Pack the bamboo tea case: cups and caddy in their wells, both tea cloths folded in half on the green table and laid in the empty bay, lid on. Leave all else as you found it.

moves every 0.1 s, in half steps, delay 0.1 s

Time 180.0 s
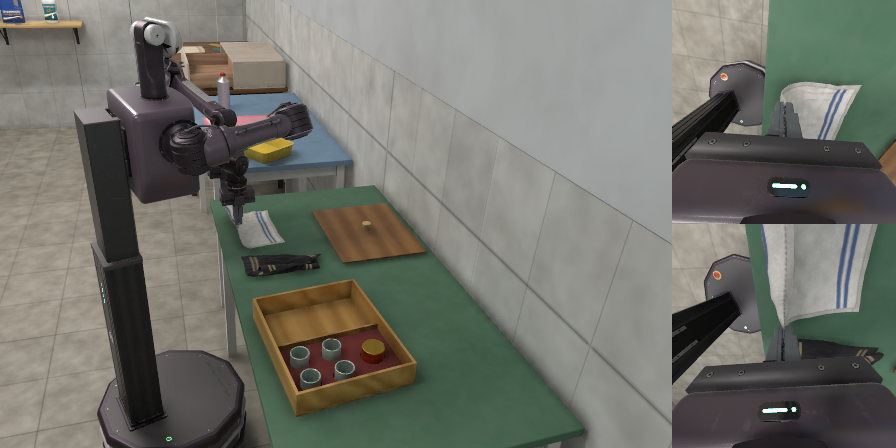C528 R427730671500600500594500535002e476624630 L408730724500600500594500535002e353627760

R519502505 L519500505
R540506513 L540504513
R559510521 L559510521502500501500
R566516523 L568514525
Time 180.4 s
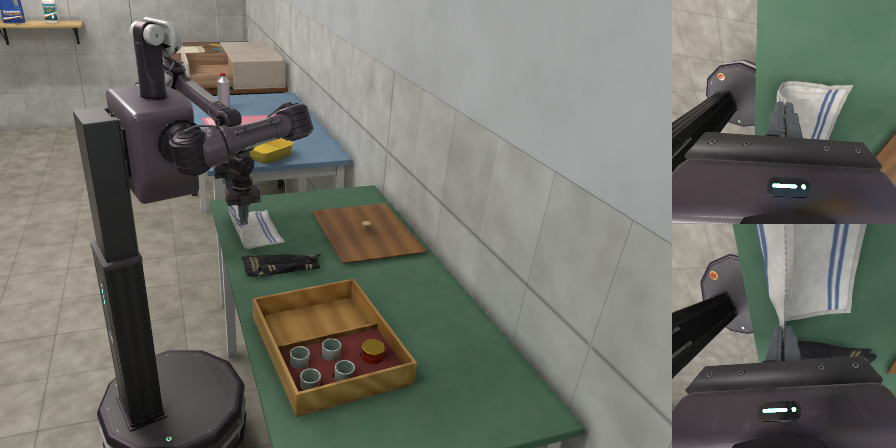C528 R433731674500600500594500535002e477624629 L414731727500600500594500535002e357627760

R568522523502500501500 L568520525
R562524522 L562524524
R559530521 L559528521e553510488
R555534520 L555534520e556514485
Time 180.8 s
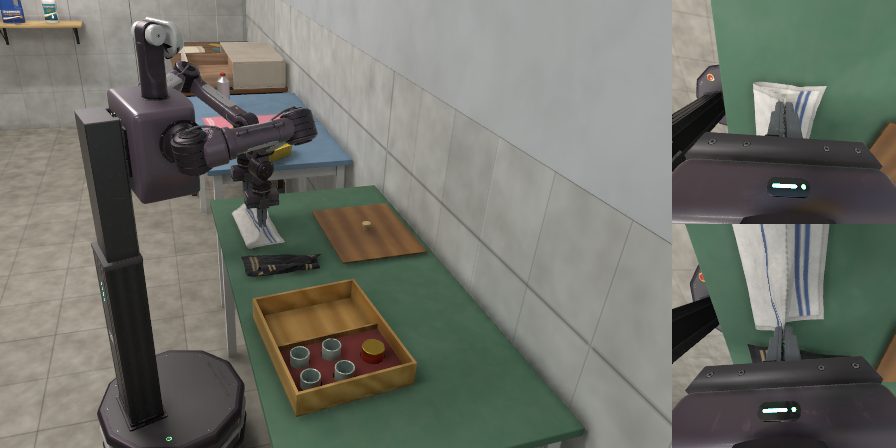C528 R448736680500600500594500535002e479626626 L429736733499600500594500535002e369629758

R551536517 L553536519e552520485
R550538516 L550538516e550524483
R540540511 L538538513e544522483
R529536508 L531536509
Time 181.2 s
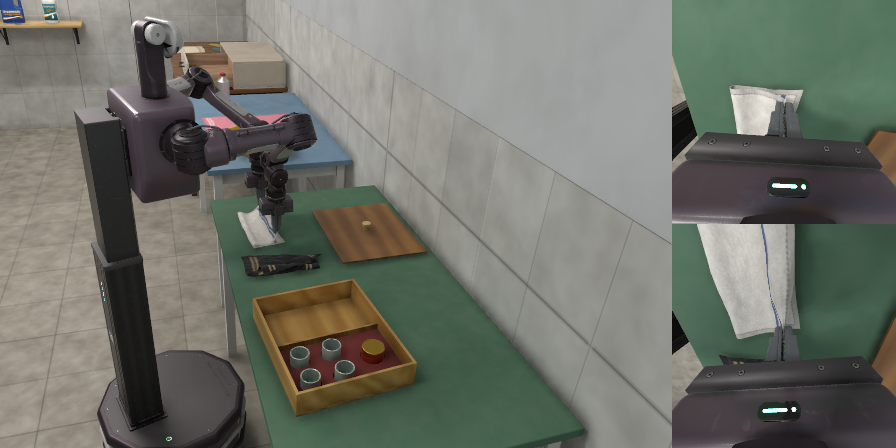C528 R460745684500600500594500535002e479630627 L440745737500600500594500535002e380632755

R521528506 L523530506
R513526504500500500528 L513524504501500498528
R508516502 L506514502
hold
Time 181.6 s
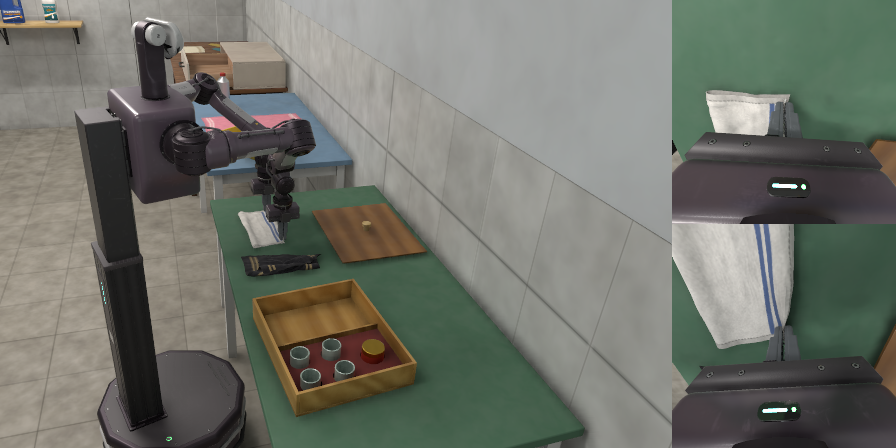C528 R464752686499600500594501535002e478636629 L445752739500600500594500535002e386637752

hold
hold
hold
hold
